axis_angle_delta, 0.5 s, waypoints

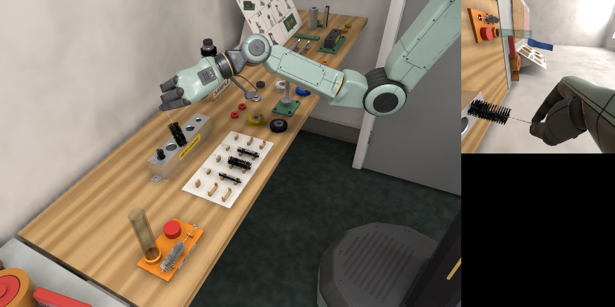R 604 478 203, 76 40 -51, -31 92 25, 0, tips 19 49 148, 22 65 150, 8 54 76, -13 51 68. Base. Camera -47 881 684, 54 -51 -67, -73 -68 -7

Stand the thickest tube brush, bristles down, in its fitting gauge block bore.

position: 1.0 0.0 -1.0; rotation: 0.17 -0.98 -0.07 17.6; thumb: 0.1 0.9 -0.3; index: 0.2 -0.8 -0.3; middle: 0.0 0.0 0.0; ring: 0.0 -0.1 0.1
base: 0.0 0.0 0.0
